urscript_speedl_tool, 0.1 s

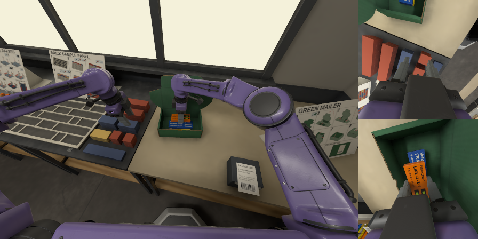R 11 524 461, 0 100 -1, 5 1 100, 44. L -232 443 382, 13 99 9, -3 9 -100, 47. Base. Head 2 50. Camera 1424, 0 76 65, 100 0 0

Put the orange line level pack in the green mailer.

speedl(in_tool([0.003, -0.002, 0.088, 0.00, 0.00, 0.00]), a=5) # right
rq_move(162) # right
speedl(in_tool([0.000, 0.000, 0.000, 0.00, 0.00, 0.00]), a=5) # left
rq_move(127) # left
set_base([0.000, 0.000, 0.00])
set_head([0.00, 0.00])
